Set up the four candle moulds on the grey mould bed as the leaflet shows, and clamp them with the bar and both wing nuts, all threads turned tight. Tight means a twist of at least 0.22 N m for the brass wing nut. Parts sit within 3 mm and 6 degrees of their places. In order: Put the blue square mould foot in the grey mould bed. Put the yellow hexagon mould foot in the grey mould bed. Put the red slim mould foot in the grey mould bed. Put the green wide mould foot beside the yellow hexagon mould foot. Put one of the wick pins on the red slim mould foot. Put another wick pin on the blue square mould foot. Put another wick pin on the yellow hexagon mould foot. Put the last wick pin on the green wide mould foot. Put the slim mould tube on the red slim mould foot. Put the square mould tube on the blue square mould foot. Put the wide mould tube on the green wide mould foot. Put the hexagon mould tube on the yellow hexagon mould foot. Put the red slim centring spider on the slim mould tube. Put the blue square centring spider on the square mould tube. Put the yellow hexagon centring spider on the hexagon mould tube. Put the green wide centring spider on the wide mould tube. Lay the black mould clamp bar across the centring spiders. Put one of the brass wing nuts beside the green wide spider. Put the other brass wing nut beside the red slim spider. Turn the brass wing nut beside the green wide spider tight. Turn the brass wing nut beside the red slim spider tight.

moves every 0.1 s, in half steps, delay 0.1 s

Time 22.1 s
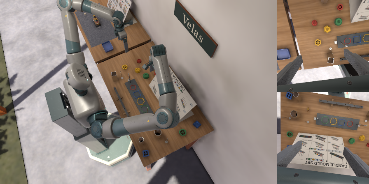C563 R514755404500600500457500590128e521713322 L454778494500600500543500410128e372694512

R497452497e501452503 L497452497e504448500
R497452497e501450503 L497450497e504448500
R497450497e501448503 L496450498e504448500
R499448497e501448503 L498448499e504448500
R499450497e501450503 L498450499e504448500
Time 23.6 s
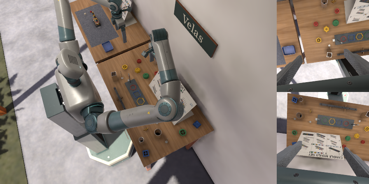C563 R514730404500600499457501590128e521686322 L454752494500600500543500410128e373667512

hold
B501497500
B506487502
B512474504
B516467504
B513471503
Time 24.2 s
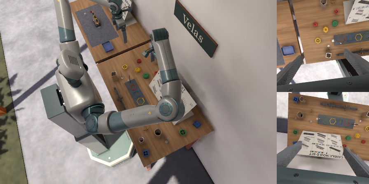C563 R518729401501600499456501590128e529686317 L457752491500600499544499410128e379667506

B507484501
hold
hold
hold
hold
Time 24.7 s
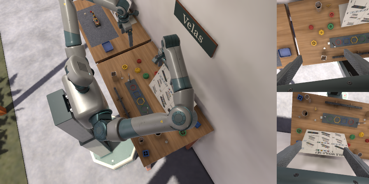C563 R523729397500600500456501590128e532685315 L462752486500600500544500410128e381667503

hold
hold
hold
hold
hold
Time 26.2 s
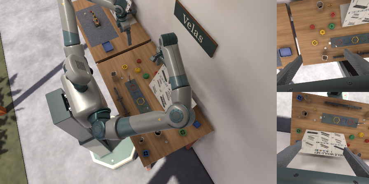C563 R524729396500600499456500590128e532685315 L462752488501600500545500411128e379668504

L480498526500494496500e470504500
L476498531500494496500e466508503
L472500534500494496500e462510503
L468502539500494496500e457514503
L466502540501494494500e453518504
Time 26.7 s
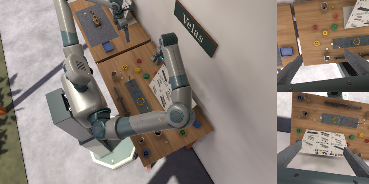C563 R524729396500600500456500590128e532685315 L458751494504600500548498412128e372669504

L462504543499494493500e451520503
L460506542499492493500e447524506
L458510543497492492500e446528505
L458514543497494492500e445534507
L456520542497494492500e445538507
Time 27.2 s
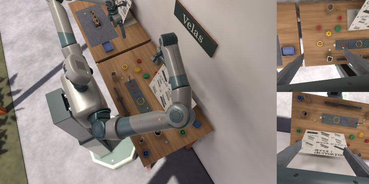C563 R524729396500600500456500590128e532686315 L449752504510599498553493415128e356677506

L457524540496494494500e446542509
L456528536494496493500e448548510
L459532535494498493500e450552511
L461538529493498491500e449560513
L466544524493500491500e453562513
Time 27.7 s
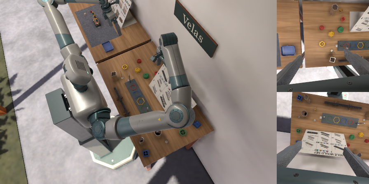C563 R524729396500600499456500590128e532686315 L441757512516599494554486417128e346686508

L468550519491502492500e459566515
L474554515491504492500e467570516
L481558509491504492500e474574519
L488562503491506492500e478580521
L495564496491510492500e485584524
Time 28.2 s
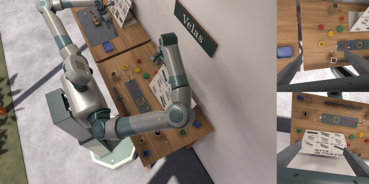C563 R524729396500600499456500590128e532686315 L435769518524596486551475418128e335705512

L502566490491514492500e495586526
L511566485492516492500e503586528
L518566479492518492500e512588529
L526566474492520492500e520586530
L533562469492522492500e532580531
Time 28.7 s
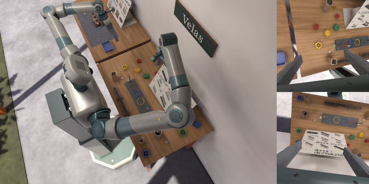C563 R524729396500600499456501590128e532686315 L436782516527593477542467415128e334719516

L537560464494524493500e539576532
L542556459496526494500e547570531
L547552457499528493500e552562531
L548548455499528493500
L550544454501530494500
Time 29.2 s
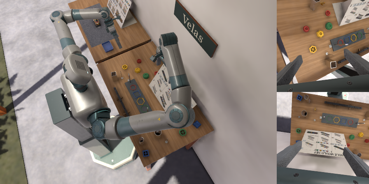C563 R524729396500600499456501590128e532686315 L446796508527591467521461410128e344737523

Re500500504 L550538454502530494500e569542527
L550534454504532495500e575534528
L550530454506534496500e578520527
L554530451508536497500e587514526
L549526456512536498500e586504524
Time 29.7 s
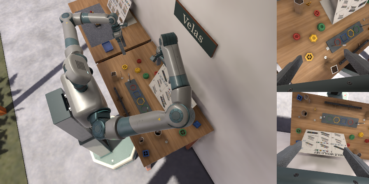C563 R524729396500600499456501590128e532686315 L455803500523590463502462408128e355744527

L543520462512532498500e577500518
L538516466514532497500e572492516
L534512471514530497500e571484513
L532510477516530498500e571476511
Re499500502 L528508481515528500500e569470508
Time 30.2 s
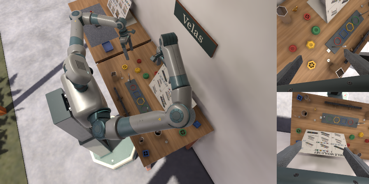C563 R524729396500600499456501590128e532685315 L466808492514593467475471408128e374742532

L526506485517528501500e567468505
L522504490516526503500e562464503
L520502493516524503500e558460501
L516500498517522501500e555460498
L514496502519520502500e549460497
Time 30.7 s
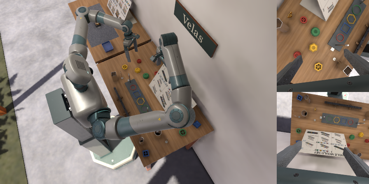C563 R524729396500600499456501590128e532685315 L471809490508597475459480411128e385736532

L511496505519520502500e545460496
L509496508516518503500e542460494
L509494510516516503500e535458493
L507494509514514504500e534458493
L504494511514514504500e529462493
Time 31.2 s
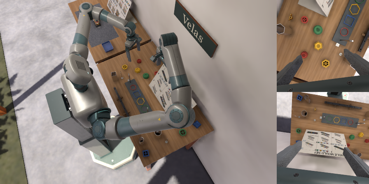C563 R524729396500600499456501590128e532685315 L474808491504599487446491416128e393728532

L504494511514512504500e529466493
L502494512513510501500e523472492
L502494510511508500500e520476493
L501494509508506501500e516478494
L499494506508506501500e516480494
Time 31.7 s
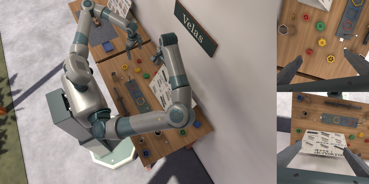C563 R524729396500600499456501590128e532685315 L475806494501600497439498421128e398720530

L500496504
L499498502
L500500500502502501500
hold
hold
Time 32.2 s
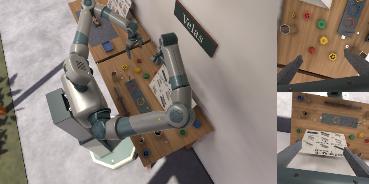C563 R524729396500600499456500590128e532685315 L475806496500600500437500422128e399718529

hold
hold
hold
L495500496
hold
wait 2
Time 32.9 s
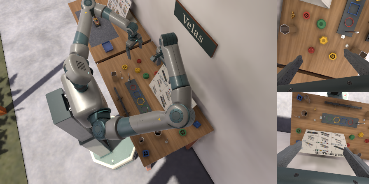C563 R524729396500600499456501590128e532685315 L475806495500600500437500423128e399718529

hold
R510512491500500500460 L500520496500500500460
R524526484500500500460 L500540496500500500460
R544544473500500500467 L501572492500498500470e525524502
R561560465 L504594491e532528501
R576574459 L505616489e539544501
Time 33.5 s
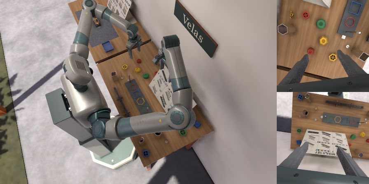C563 R529734394500600499456501590074e535690311 L475813495500600500437500422077e403722530

R583582453 L505628489e535576504
R589586451 L502634490
R589586451 L502634490
R589588451 L501626492
R589586451501500498500 L502610490
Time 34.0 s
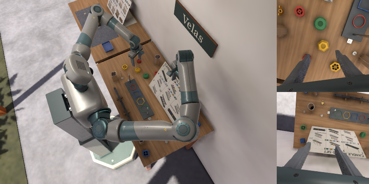C563 R548751384499600499456500590074e540704301 L476841493499600500437499422077e411738530

R589586449 L501584492e529542493
R589586451e509552469 L501560494e525526493
R589588451e507550473 L500532496
R589586451e507544479
R590588452 L498504499
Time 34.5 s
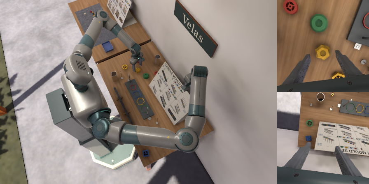C563 R566768375499600500456500590074e541714294 L477856492500600500437500422077e415744529

R590586452
R590586454
R587586455
R579588458
R563592464
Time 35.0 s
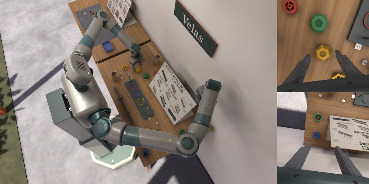C563 R586787365499600500456500590074e543724291 L477856492500600500437500422077e415744529

R543604477e506546507
R521616487
R507628494
R500632500
R498634499
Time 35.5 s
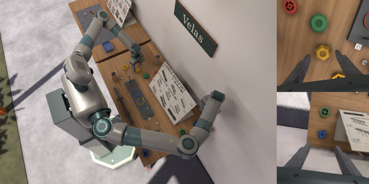C563 R595810360499600500456500590074e544736292 L477856492500600500437500422077e415744529

R497634501e503562519
R498634499e500560520
R498630499e502560527
R498620499
R498606499
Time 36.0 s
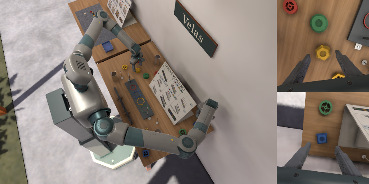C563 R595839361499600500456500590074e545749295 L477856492500600500437500422077e415744529

R498580499
R498556499
R498530499
hold
hold
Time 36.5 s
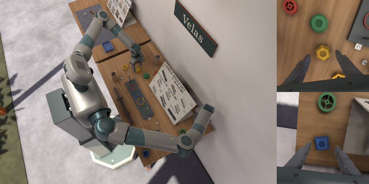C563 R595856360500600500456500590074e544759299 L477856492500600500437500422077e415744529

hold
hold
hold
R496500498
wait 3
R499502497500494500500
